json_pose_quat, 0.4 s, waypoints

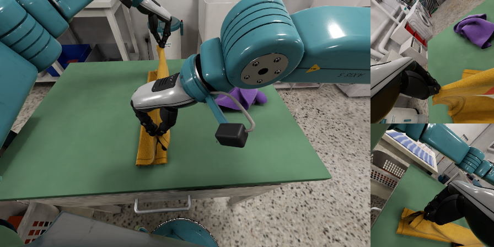R 351 109 960, -4 16 -99, 5 99 16, 0, tips 15 38 125, 22 50 126, 6 52 127. L 713 206 958, -1 5 -100, -62 78 5, 0, tips 14 -44 123, 21 -48 125, 5 -46 124. Base. Head 12 54. Camera 204 14 1208, 57 12 -81, 20 -98 0
{"right": {"position": [0.351, 0.109, 0.960], "rotation": [0.024, -0.024, -0.996, -0.082], "gripper": 0.000, "thumb": [0.015, 0.038, 0.125], "index": [0.022, 0.050, 0.126], "middle": [0.006, 0.052, 0.127]}, "left": {"position": [0.713, 0.206, 0.958], "rotation": [0.002, -0.329, 0.944, 0.028], "gripper": 0.000, "thumb": [0.014, -0.044, 0.123], "index": [0.021, -0.048, 0.125], "middle": [0.005, -0.046, 0.124]}, "base": [0.000, 0.000, 0.000], "head": [0.202, 0.948]}

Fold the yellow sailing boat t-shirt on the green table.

{"right": {"position": [0.351, 0.107, 0.958], "rotation": [0.024, -0.024, -0.996, -0.079], "thumb": [0.019, 0.069, 0.110], "index": [0.019, 0.029, 0.115], "middle": [0.005, 0.039, 0.119]}, "left": {"position": [0.713, 0.204, 0.956], "thumb": [0.019, -0.071, 0.110], "index": [0.019, -0.029, 0.116], "middle": [0.005, -0.039, 0.120]}, "base": [0.000, 0.001, 0.000]}
